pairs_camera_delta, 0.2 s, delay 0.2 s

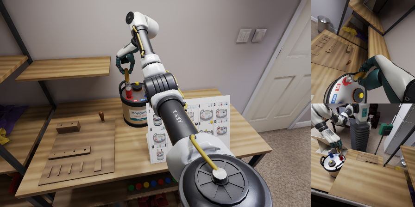R -142 -158 741, -2 78 63, -100 -7 4, 15, tips 15 32 124, 24 61 125, 6 62 125, -10 40 63, -21 39 57. Base. Head -56 38. Camera 699, 2 -78 -63

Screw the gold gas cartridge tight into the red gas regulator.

position x=+0 y=+1 z=+0 rotation rx=-0.7 ry=+20.5 rz=+16.4 grip=-15 thumb thumb_x=+0 thumb_y=+7 thumb_z=-2 index index_x=-1 index_y=-4 index_z=-1 middle middle_x=+0 middle_y=-3 middle_z=-1 ring ring_x=+0 ring_y=+0 ring_z=-4 little little_x=+0 little_y=+1 little_z=-4 | base forward=+0 left=+0 turn_left=+0.0
